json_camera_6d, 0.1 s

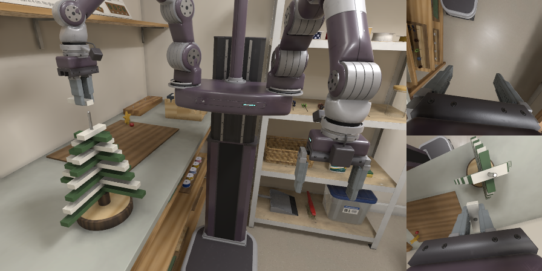R -348 -105 686, -3 92 39, -37 36 -86, 23. L 256 111 495, -2 92 39, 98 10 -19, 94. Base. Camera 531, 2 -92 -39
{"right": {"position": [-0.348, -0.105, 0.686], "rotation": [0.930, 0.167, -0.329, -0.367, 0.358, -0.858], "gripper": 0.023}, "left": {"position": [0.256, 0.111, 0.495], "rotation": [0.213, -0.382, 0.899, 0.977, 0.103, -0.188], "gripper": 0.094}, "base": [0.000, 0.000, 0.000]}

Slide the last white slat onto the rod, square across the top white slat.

{"right": {"position": [-0.328, -0.108, 0.655], "rotation": [0.961, 0.122, -0.249, -0.277, 0.368, -0.888], "gripper": 0.000}, "left": {"position": [0.256, 0.112, 0.495], "rotation": [0.213, -0.381, 0.900, 0.977, 0.103, -0.188], "gripper": 0.094}, "base": [0.000, 0.000, 0.000]}
